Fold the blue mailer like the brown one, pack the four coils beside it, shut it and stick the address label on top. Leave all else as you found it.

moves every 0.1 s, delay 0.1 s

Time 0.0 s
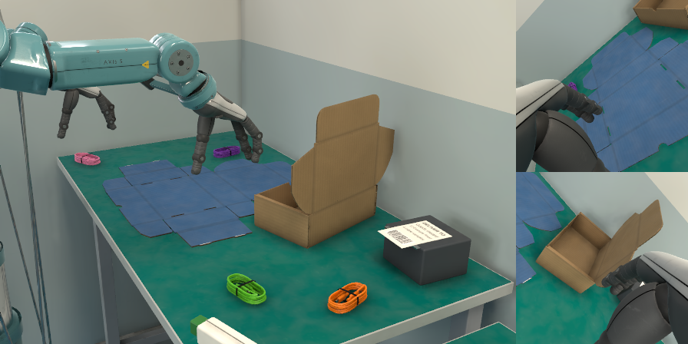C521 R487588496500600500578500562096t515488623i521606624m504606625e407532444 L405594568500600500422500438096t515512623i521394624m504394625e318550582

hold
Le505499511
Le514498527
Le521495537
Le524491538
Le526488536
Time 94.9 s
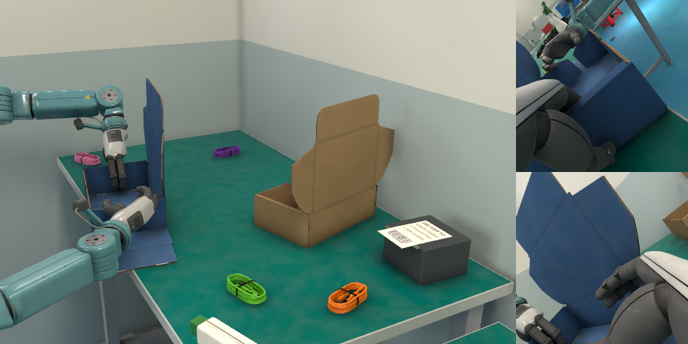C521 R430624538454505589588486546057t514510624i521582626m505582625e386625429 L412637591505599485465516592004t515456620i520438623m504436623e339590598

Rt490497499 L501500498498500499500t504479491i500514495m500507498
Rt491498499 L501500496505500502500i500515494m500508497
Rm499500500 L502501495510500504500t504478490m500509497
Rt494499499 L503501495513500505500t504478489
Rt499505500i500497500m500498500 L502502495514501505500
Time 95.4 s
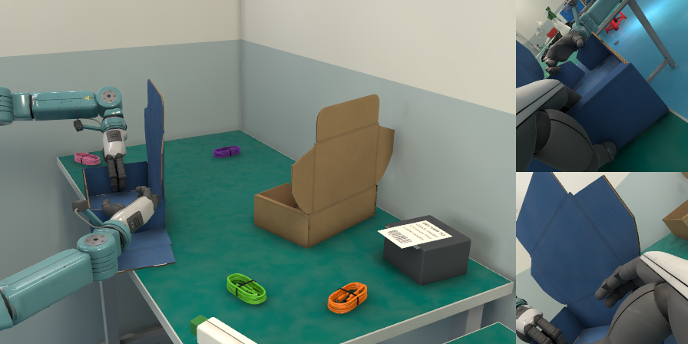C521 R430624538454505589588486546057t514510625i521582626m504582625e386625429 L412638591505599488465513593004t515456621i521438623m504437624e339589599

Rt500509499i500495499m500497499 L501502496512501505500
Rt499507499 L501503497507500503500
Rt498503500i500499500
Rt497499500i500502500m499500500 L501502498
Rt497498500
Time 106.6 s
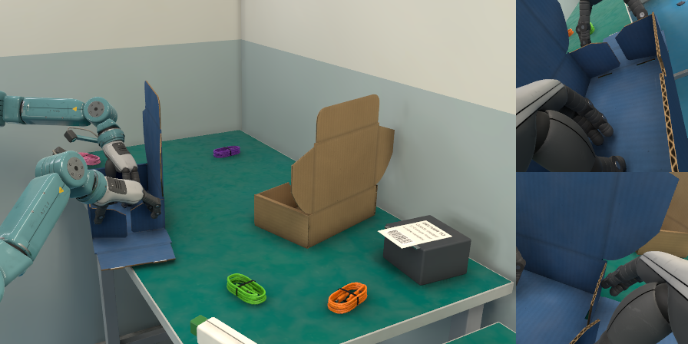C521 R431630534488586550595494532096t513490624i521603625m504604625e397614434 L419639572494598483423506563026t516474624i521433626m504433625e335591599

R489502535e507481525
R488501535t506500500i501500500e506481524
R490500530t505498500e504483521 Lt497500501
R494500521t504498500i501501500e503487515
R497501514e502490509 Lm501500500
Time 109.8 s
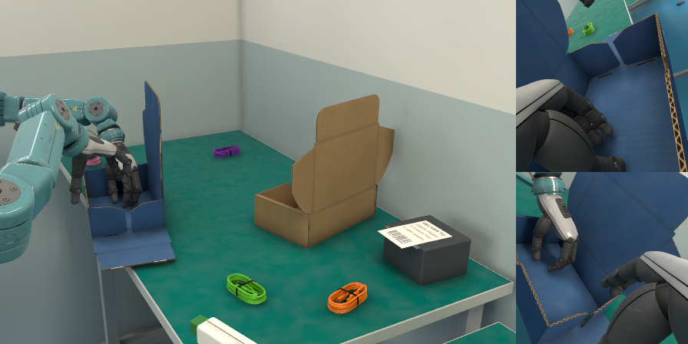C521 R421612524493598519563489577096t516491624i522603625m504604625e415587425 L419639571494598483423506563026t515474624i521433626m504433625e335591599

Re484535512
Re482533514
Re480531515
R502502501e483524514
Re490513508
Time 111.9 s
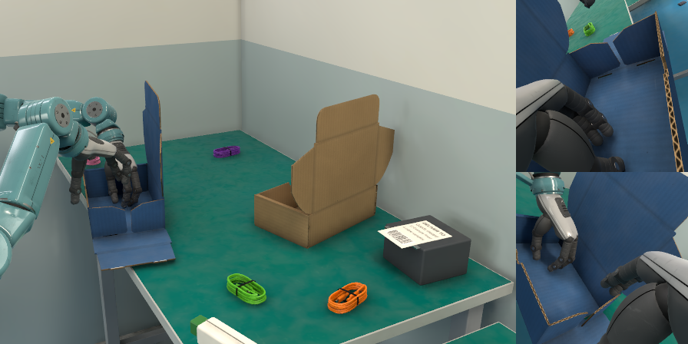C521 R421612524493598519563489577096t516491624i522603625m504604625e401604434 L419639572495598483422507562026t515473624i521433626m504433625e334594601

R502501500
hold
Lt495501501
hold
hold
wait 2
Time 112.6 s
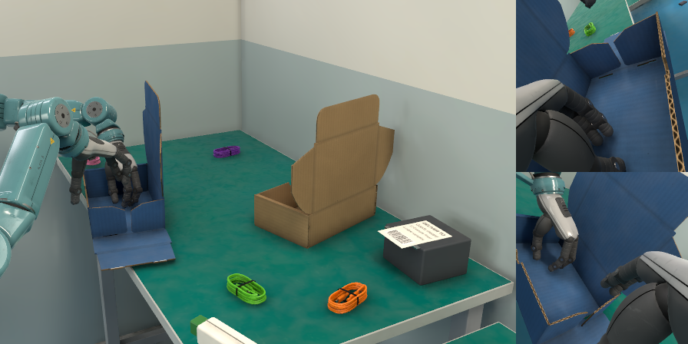C521 R421612524493598519563489577096t516491624i522603625m504604625e401604434 L419639571495598483422507562027t515474625i521433626m504433625e334594601

Rt515489496i501510496m500515497 L501501501500500500500
Rt514481492i502508497m500519495
Rt513482492i502508497m500519494 Lt497501500
Rt510486492i502507497m500518492 Lt500499500
Rt511493494i501507496m500518491 Lt501499500
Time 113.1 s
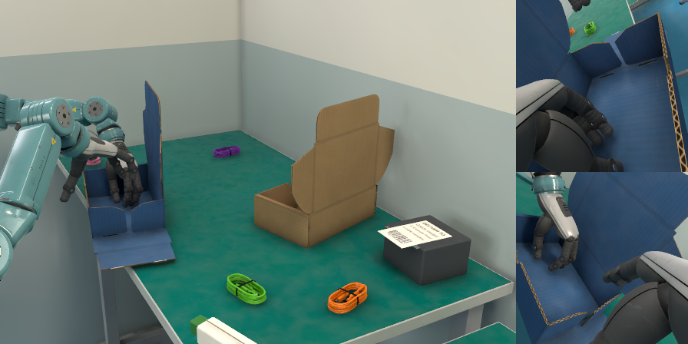C521 R422612524493598519563489577096t532474617i524613621m504626619e401604434 L420639572495598483422507562027t511475625i521433626m504433625e334594601

Rt514493493i501507496m500514492 Lt502499500
Rt515495493i501507496m500510494 L500502500t502499499
Rt513498495i501507496m500508495 Lt503499499
Rt514499494i500507496m500506496
Rt515499492i500507495m500506496 Lt503499500
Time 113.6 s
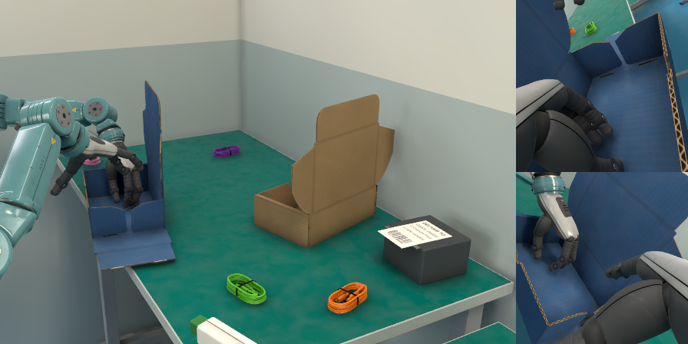C521 R422612524493598519563489577096t554470609i525620618m504645609e401604434 L420639572495598483422507562026t514474624i521433626m504433625e334594601

Rt515500492i500507495m500505496
Rt513501493i501507495m500505497
Rt511502494i501507495m500504496 Lt502500500
Rt510502494i501507495m500503497
R499500499t510502494i501507495
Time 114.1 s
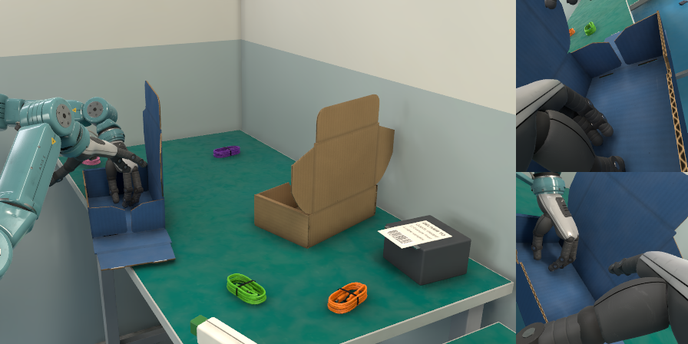C521 R422612524493598519563489577096t575471598i525627613m504652603e401604434 L420639572495598483422507562025t516473624i521433626m504433625e334594601

Rt509502495i501507495
Rt509502494i501506495
Rt511502490i500506494 Lt500501501
Rt511500488i500506494
Rt510501488i500506494
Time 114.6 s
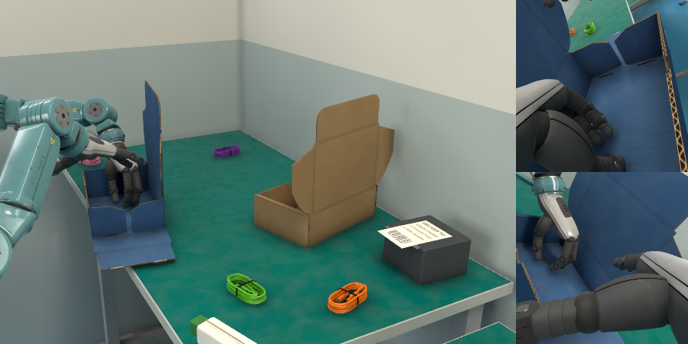C521 R421612524493598519563489577096t589476589i526634607m504653602e401604434 L420639572495598483422507562025t516473624i521433626m504433625e334594601

R495503491498499499500t509503489i501506494 L500505500
R486508475493498498500t509503489i501506494 L499511500499501500500t500502500
R479512463490498497500t507503492i501506494 L499514500t499502500
R478514460489498497500t506503493i501505494
R478515460489498497500t508504488i501505494 L499514500500501501500t498502501
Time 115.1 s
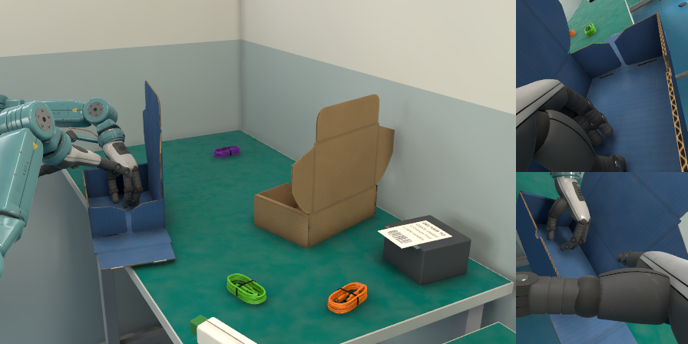C521 R414616510497600508561496580096t605482573i527641600m504653602e400607425 L420639572495598482422507563025t517473624i521433626m504433625e335594601

R478514460489498497500t508504487
R478518463490498497500t507504486i500503496 Lt497503501
R478526468492500495500t506503485 Lm501500500
R480535476496503492500t505503484i500499501 Lt496503501
R483542484500505490500t505505487
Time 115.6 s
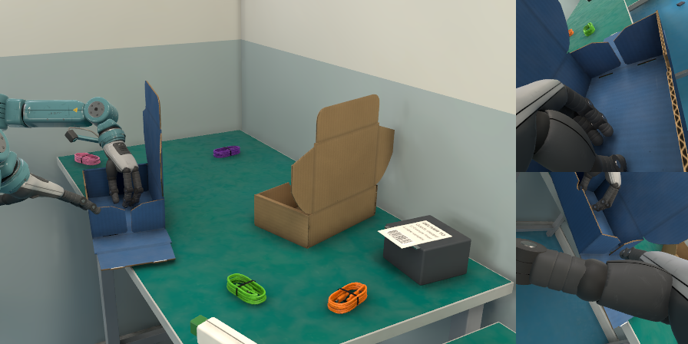C521 R403626492505600494560502580096t615490554i527645595m504653602e397610413 L420639572494598483423507563025t517473624i521433626m504433625e335594601

R487546490502506489500t504505489 Lt495504501
R490548494503506488500t503505490i500499501e471519478
R495549497504505488500t503505486e472517481
R500550499503505488500e474515486 Lt495504501
R512540503502503491500 Lt495505501
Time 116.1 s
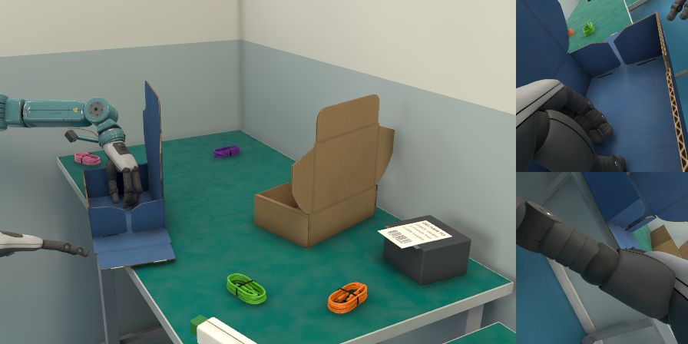C521 R398653488527596497567483572096t622502535i527643597m504653602e380622400 L420639572494598483423507563025t516473624i521433626m505433625e335594601

R530521510501501495500 Lt494505501
R533499511
R519479507
R510475506501499500500
R515484511501497499500
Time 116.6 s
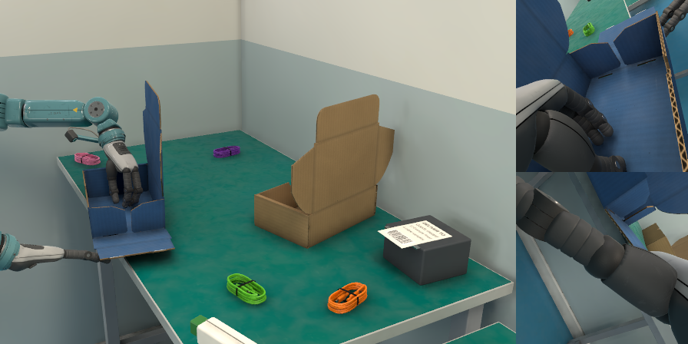C521 R409652492532595498566479572096t623504533i527643597m505652603e383620402 L420639572494598483423507563026t516473624i521433626m505433625e335594601

R520492516503494501500m499502499e515490505 Lt494505501
R518493518504490504500m499503498
R515492514505488506500m500503497
R511492509505490506500m501500500 L499514501t494505501
R508493505504491505500i499502497m500500499
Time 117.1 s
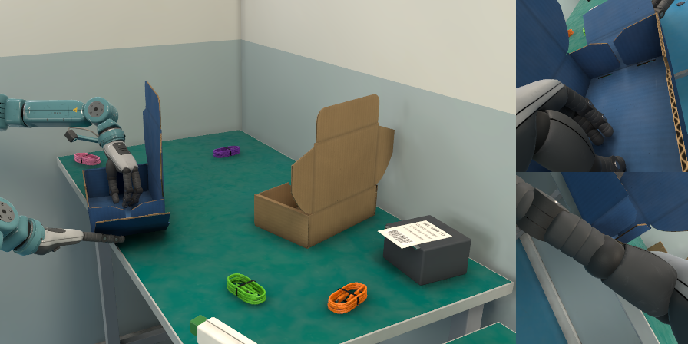C521 R416648499526596508556478580096t623504533i527643598m504655600e389615403 L420639571494598483423507563026t516473624i521433626m505433625e335594601

R507494505503492505500i499503496m500499500
R507494505503492506500i499503496m500499501 Lt493506500
R506493504502492506500
R506492504502491506500i501502497
R506492505502491506500i502502497
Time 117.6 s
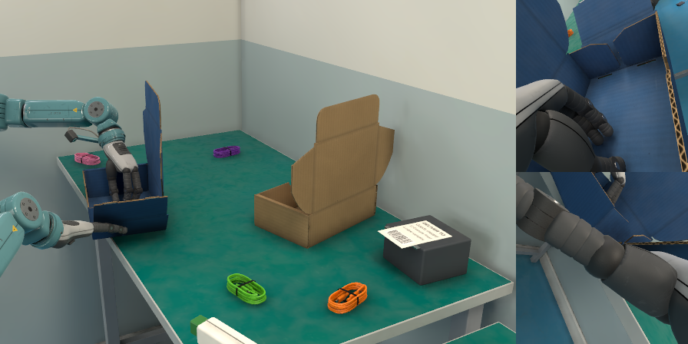C521 R418645501515598516546479586096t623504533i525643597m504654602e394609400 L420639571494598483423507563026t515474624i521433626m505433625e335594601

R507492507501491505500i504502497
R507490510499490503500i504500500
R506488512499490501500i503498503
R505488512499491501500i502496505
R503490510499493501500i501498503 Lt493505501
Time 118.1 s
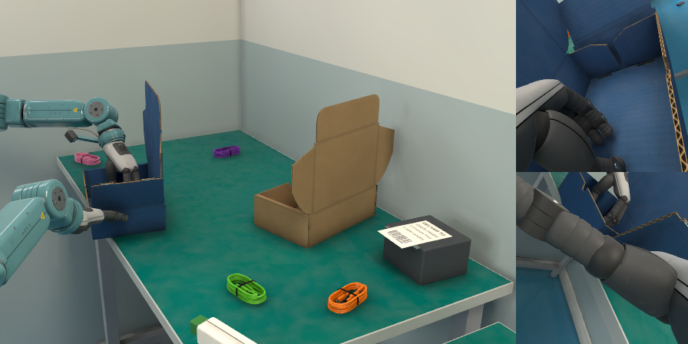C521 R421639505505598517530482594096t623504533i527637603m504653603e401600403 L420639571494598483423507563027t515474624i521433626m505433625e335594601

R501494508i501504496
R499497506i501510490m501503496
Ri502513486m503506492
Ri502513486m504507490
Ri504509489m504506491
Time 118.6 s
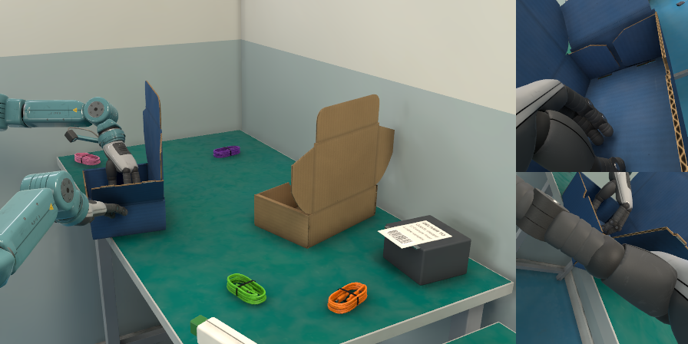C521 R422637506504599516528483594096t623503533i525640602m504654601e403599405 L420639571494598483423506563027t515474624i521433626m505433625e335594601

R499498500500501499500i505506492m504505494 Lt494504501
R498497493500503499500i507505492m503501500
R499498480500506500500i508504493m501495507
R504502466500508500500i507504493m498493509e489495466
R508504458500508500500i504503495m497496505
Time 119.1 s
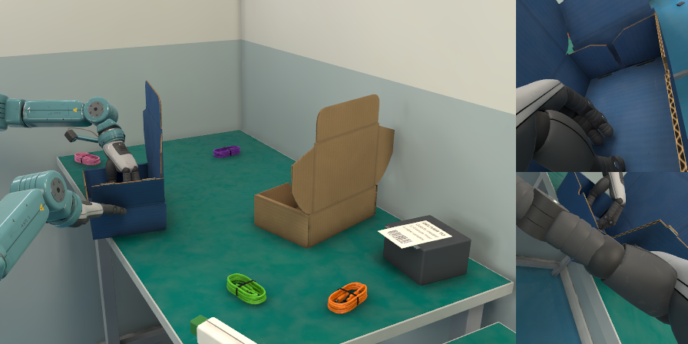C521 R422636498506599516536483592096t623503533i532645593m507653603e400598397 L420639571494598483423507563025t515473625i521433626m505433625e335594601

R510504459500507500500i497500501m498500500 L499514501
R508503470500506500500i493496507
R504502486i494497505m500501498
hold
Lt495506500
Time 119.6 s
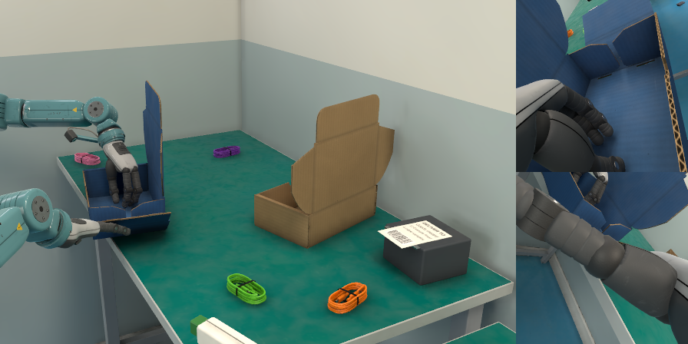C521 R424637485508598516544482588096t623503533i526643597m505653602e395596385 L420639571494598483423507563026t515473625i521433626m505433625e335594601

hold
R502501501
Rt496492515i498485514m499479516
Rt480484547i495447529m499445523
R502501502t455484569i495446525m500446519 Lt495505501
R503500504501499500500t427495570i497459513
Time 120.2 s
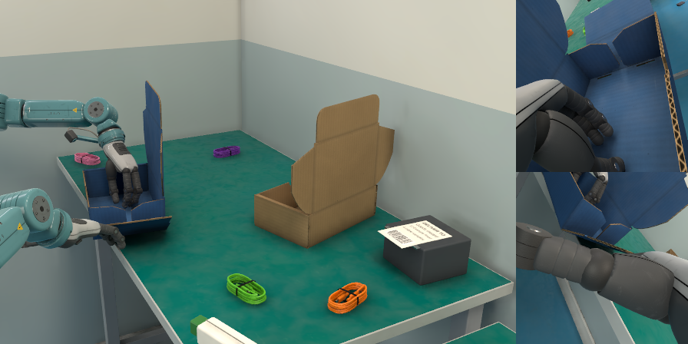C521 R425637485508598516543482588096t612491564i523612620m504616623e395596385 L420639571494598483423507563026t515474624i521433626m505433625e335594601

R505499506503499499500t411512547i499480502m500487501
R506498507504498498500i500486500m500490500
R507498508504498498500i500488500m500488500
R509497511506498498500t490510500i500495500m500488500
R511496514507497497500t497511500i500496500m500488500
